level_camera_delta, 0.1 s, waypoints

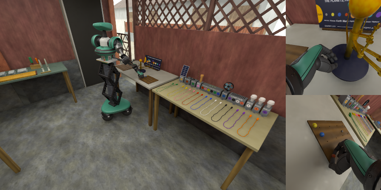R -35 853 1888, -1 100 0, 94 1 -34, 3, tips 18 33 106, 18 59 108, 6 43 70, -10 40 62, -21 40 56. L -108 818 2218, 50 84 -20, -38 0 -93, 6, tips 15 -36 124, 24 -57 125, 6 -57 126, -10 -41 66, -22 -39 60. Base. Camera 1659, -1 53 85, 100 1 0

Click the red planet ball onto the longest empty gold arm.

R501501501499500500497t500504498i501497499m500500497r500500497l500500499 L497513501500499502506t501500501i500500501m500489505r500500500l500500500 B500500500
